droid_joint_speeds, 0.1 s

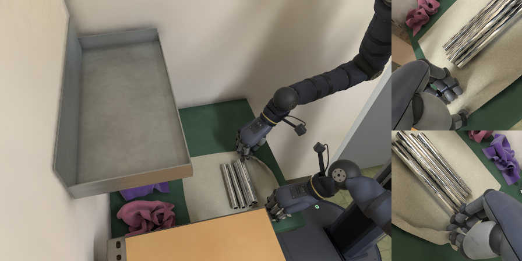R joints -21 12 -5 112 11 -53 -2, 381 -212 14, 1 0 -100, 98 19 1, 0, tips 15 47 121, 23 55 125, 3 55 124, -12 52 121, -28 54 109. L joints 20 21 -77 103 -10 -71 69, 369 -11 14, 1 0 -100, -97 23 -1, 22, tips 16 -33 123, 21 -70 125, 4 -69 125, -12 -65 122, -28 -68 110. Torso joints 916. Camera 713 286 818, -18 -62 -76, -96 28 -1

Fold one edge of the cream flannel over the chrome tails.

[0.00, 0.00, 0.00, 0.00, 0.00, 0.00, 0.00, 1.00, 0.000, 0.000, 0.000, 0.000, 0.000, 0.000, 0.000, 0.000, 0.000, 0.000, 0.000, 0.000, 0.000, 0.000, 0.000, 0.00, -0.01, 0.00, -0.04, 0.00, 0.03, 0.00, 0.81, 0.001, 0.017, 0.002, 0.000, 0.000, 0.000, 0.000, 0.000, 0.000, 0.000, 0.018, 0.000, 0.004, 0.022, 0.000, 0.000]
